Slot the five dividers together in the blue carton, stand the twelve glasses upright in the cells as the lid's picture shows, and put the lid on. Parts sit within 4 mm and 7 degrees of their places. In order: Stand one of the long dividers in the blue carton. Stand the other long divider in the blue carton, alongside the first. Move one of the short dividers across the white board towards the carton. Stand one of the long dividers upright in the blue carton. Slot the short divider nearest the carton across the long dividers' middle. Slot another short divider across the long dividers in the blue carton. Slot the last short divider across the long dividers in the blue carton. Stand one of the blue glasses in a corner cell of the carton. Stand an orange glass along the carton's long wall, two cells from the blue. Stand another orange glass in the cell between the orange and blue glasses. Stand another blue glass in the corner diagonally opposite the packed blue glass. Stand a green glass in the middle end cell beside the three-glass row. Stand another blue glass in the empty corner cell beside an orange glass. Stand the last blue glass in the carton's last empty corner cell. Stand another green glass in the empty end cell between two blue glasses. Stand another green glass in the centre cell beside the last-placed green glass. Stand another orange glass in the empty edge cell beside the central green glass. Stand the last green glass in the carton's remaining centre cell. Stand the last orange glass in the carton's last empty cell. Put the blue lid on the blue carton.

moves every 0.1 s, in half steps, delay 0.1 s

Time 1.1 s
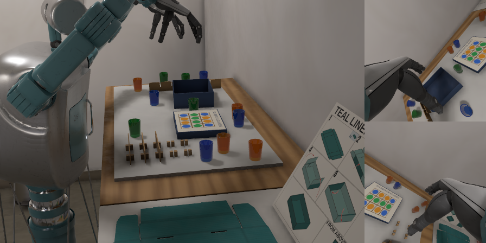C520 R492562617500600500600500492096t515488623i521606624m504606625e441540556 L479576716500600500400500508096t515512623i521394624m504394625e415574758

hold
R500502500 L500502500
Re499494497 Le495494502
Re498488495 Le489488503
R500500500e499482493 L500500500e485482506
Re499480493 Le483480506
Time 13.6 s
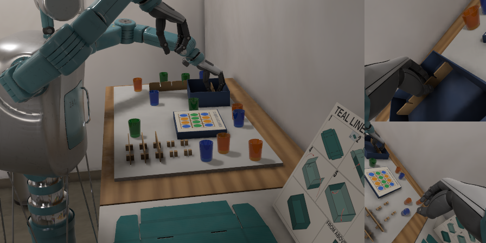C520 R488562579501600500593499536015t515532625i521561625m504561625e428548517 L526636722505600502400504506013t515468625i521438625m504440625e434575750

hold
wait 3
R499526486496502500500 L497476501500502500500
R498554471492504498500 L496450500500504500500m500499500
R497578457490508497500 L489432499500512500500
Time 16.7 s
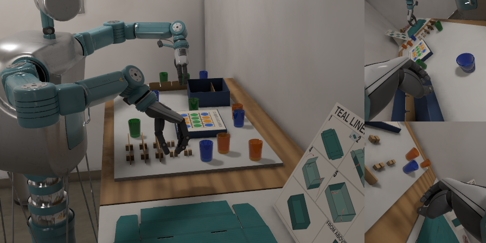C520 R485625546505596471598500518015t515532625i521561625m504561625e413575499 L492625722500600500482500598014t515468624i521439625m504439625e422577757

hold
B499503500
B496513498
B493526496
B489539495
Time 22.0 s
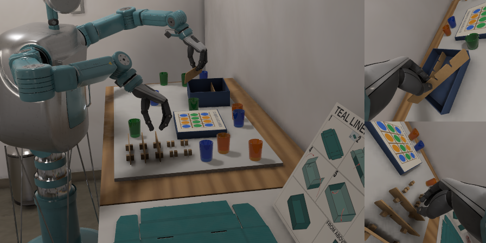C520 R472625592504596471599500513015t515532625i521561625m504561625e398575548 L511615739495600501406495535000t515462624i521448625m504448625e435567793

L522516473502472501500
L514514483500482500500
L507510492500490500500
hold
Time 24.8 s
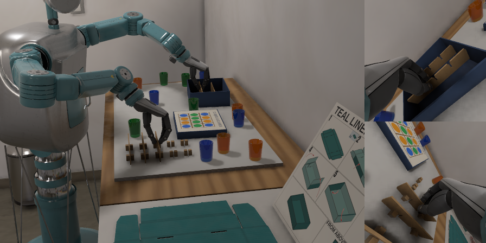C520 R472637592504596471599500513002t515539625i521556626m504556625e398580548 L513636735507600500400507499000t516462624i522448625m504448625e439574790

Rt500503499i500497500m500499500
Rt501508497i500496498m500499499 L500500500
Rt501513495i499494497m500498498
Rt502516494i499492496m500496498
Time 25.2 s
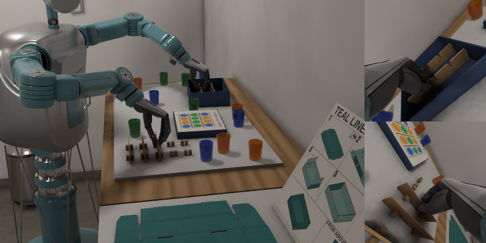C520 R472637592504596471599500513000t515539625i521554626m504554626e398580548 L513637735507600500400507499000t516462624i522448625m504448625e439574790

Rt501514495 Lt501494498i499503499m500502499
Ri499491497 Lt500500501i500501500m500501500
Rm501495498 Lt500501500i500499500m500499500
Rt502514495 Lt500501500i500498500m500498500
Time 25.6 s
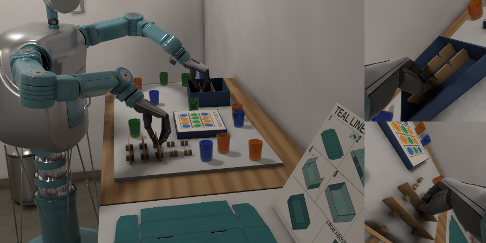C520 R472637592504596471599500513000t515541624i521554625m504555625e398580548 L513637735507600500400507500000t516462624i521448625m504448625e439574790

Lt500502499m500497499
Lt500503500i500497500m500497500
Lt500504500i500496500m500496500
Li500495500m500494500
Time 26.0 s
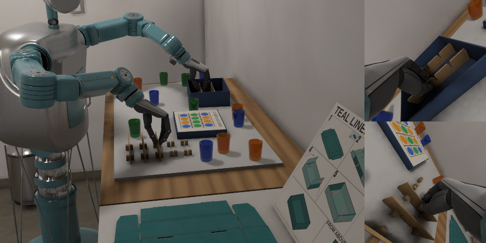C520 R472637592504596471599500513000t515541624i520554626m505554625e398580548 L513637735507600500400507500004t516465624i521446625m504445625e439574790

Lt500501500i500495500m500495500
hold
hold
hold
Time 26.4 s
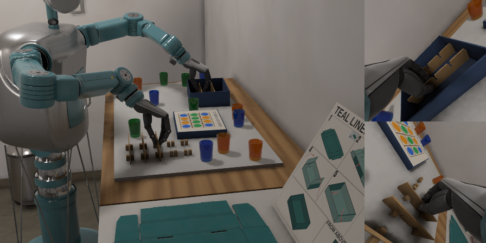C520 R472637592504596471599500513000t515541624i520554626m505554625e398580548 L513637735507600500400507500012t516467624i522440625m504440625e439574790

R500478500 L500476500
R500450500 L499452497t499504500i500496500m500496500e495472502
R500420500 L502432488t499509500i500491500m500491500
R500408500 L504430472500502500500t500512500i500488500m500488500
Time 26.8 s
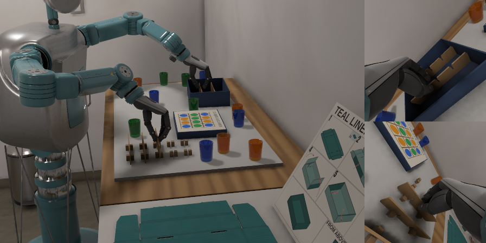C520 R472631592504596471599500513000t515541624i520554626m505554625e398576548 L513630734507600500400507499016t515468624i522438625m504438625e439570789

R502420501 L511452447499506502500
R502440501 L518478423501508503500
R503468502 L520496406501508503500
R506490506500496500500 L520500399501510503500e550492423
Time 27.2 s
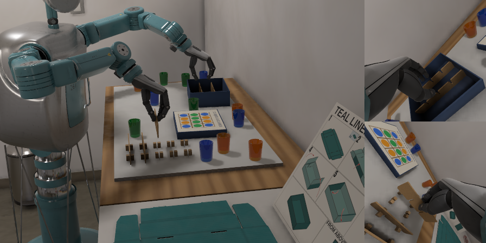C520 R472615593504596471599500514000t515541624i520554626m505554625e398572548 L516622722506600500400506504036t515479624i522427625m504427625e446567780

R515500518500486500500e510492506 L519500396499510502500e545488420
R526500531500478500500 L521500397499510502500
R537498541500470500500 L521498397500510500500
R542502548500464500500 L521502397499510502500
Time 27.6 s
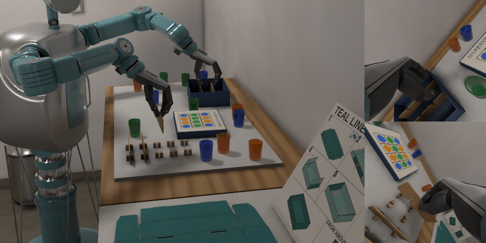C520 R476615596506596471598500522000t515541624i520554626m505554625e400571549 L519621703504600500401504510037t515479624i522427625m504427625e453565767

R547502551501460498500 L521504397499510502500
R546500553501460498500 L520506399499510502500e521506402
R546498553500460500500 L518510402500508500500
R547500551500462500500 L517514411500508500500
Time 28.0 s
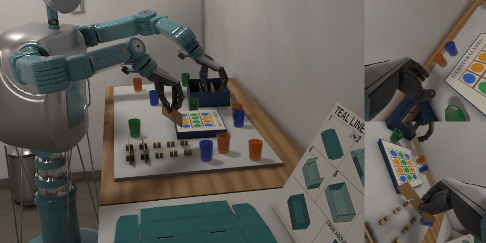C520 R485615607514596474588500548000t515541624i520554626m505554625e408571554 L524622681502600500401502517037t515479624i522427625m504427625e459567747

R547502551500462500500 L513518436500506500500
R547500551501460498500 L510512462500504500500
R546498553501460498500 L504506484
R544500552500462500500
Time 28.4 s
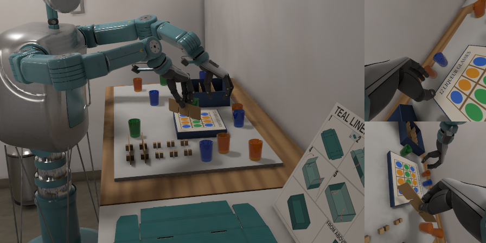C520 R497615619521596480568500573000t515541624i520554626m505554625e420572562 L526625666501600500402501521037t515479624i522427625m504427625e459571731

R547500551500462500500 L500500500
R547500551500460500500
R547500551501460498500
R548502550500460500500
